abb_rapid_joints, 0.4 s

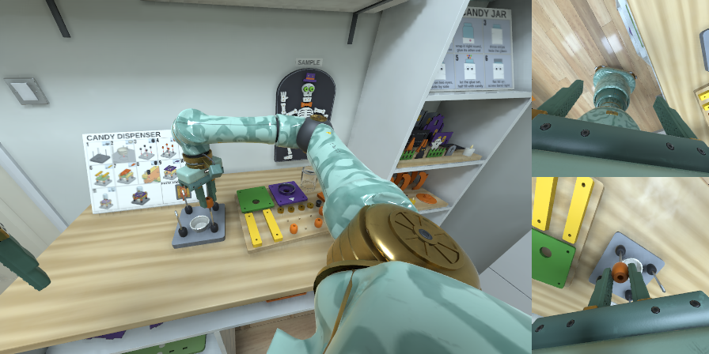R joints 114 62 -97 102 135 -115 -99, 495 -340 147, -1 0 -100, 6 100 0, 25. L joints 140 15 -100 98 161 -105 111, 412 18 285, 0 0 -100, 0 -100 0, 110. Torso joints 261. Base. Head -60 32. Camera 145 -77 478, 43 -73 -53, -86 -51 0
T_ROB_R: MoveAbsJ [114.4,61.9,-97.1,102.2,135.2,-114.7,-98.6], vmax, fine, tool0;
T_ROB_R: g_MoveTo 24.7;
T_ROB_L: MoveAbsJ [140.5,15.2,-100.1,97.8,160.9,-105.1,111.3], vmax, fine, tool0;
T_ROB_L: g_MoveTo 110.0;
Set_torso [260.9];
Set_base [0.0,0.0,0.0];
Set_head [-59.5,31.8];

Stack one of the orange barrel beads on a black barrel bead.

T_ROB_R: MoveAbsJ [108.8,62.5,-96.5,103.1,128.9,-109.3,-101.1], vmax, fine, tool0;
T_ROB_R: g_MoveTo 14.9;
